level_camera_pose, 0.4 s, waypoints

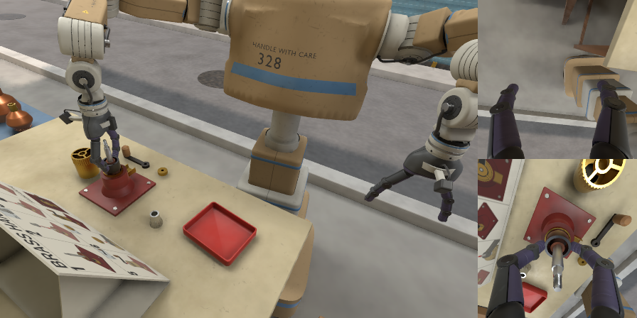R -316 460 559, 0 100 0, 8 0 100, 37, tips 0 -27 146, 0 27 146. L 392 412 396, 0 100 0, -94 0 33, 126, tips 0 75 146, 0 -74 147. Base. Camera 1368, 4 61 79, 100 -6 0
R421615390500600500508500600037t500500500i500500500 L598603349500600500406500533126t500500500i500500500 B500500500

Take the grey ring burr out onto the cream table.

R423588390500600500508500600022t500509498i500486496
